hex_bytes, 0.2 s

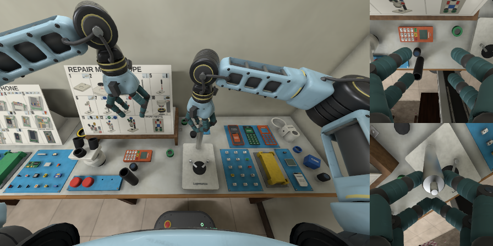R 54 363 286, 2 100 -3, 79 -3 -62, 17, tips 19 -15 130, 19 19 131, -19 5 126, -19 -4 127. L -168 282 292, 0 100 0, 100 0 0, 45, tips 19 31 131, 19 -30 131, -19 -30 131, -19 30 131. Base. Head 0 50. Camera 1370, 0 77 64, 100 0 0

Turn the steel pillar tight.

81C7AE7FF80E7C6D7DFA6800800800800800800800800800800800800800800800800800800995800800800800800800800800800800800800800800800800800
